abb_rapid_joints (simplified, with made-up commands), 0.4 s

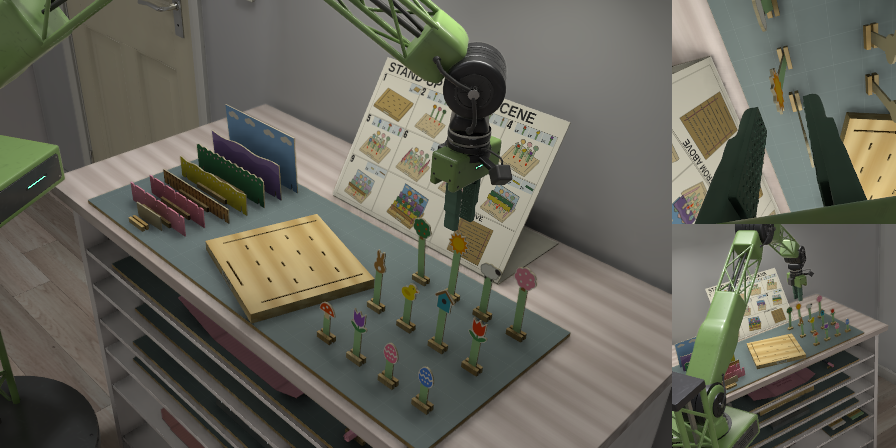R joints -8 50 76 0 54 35, 1006 128 156, 0 0 -100, -46 -89 0, 30. Torso joints 696. Base. Camera 1149 -917 806, -27 80 -53, 95 32 1
MoveAbsJ [-7.7,49.5,76.3,0.1,54.2,35.0], v10, fine, tool0;
g_MoveTo 29.6;
Set_torso [696.4];
Set_base [0.0,0.0,0.0];

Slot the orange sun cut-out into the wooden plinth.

MoveAbsJ [-7.6,51.6,77.6,0.1,50.8,35.4], v150, fine, tool0;
Set_base [0.0,0.1,0.0];
